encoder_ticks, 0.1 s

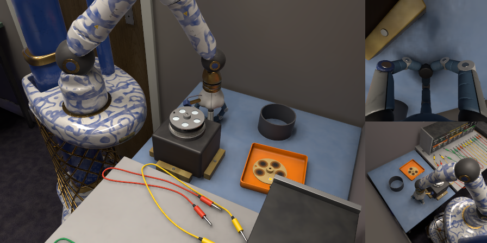R joints -49 36 1 116 -2 28 -83, 323 314 765, 0 -1 -100, -71 70 -1, 22, tips 0 -19 132, 16 9 132, -16 9 132. Torso joints 474. Base. Camera 921 -311 1516, -58 49 -65, 65 76 -1
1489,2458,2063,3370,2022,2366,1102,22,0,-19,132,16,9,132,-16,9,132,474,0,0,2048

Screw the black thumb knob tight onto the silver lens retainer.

1489,2458,2063,3371,2022,2366,1102,7,0,-15,129,9,6,127,-8,5,127,474,0,0,2048
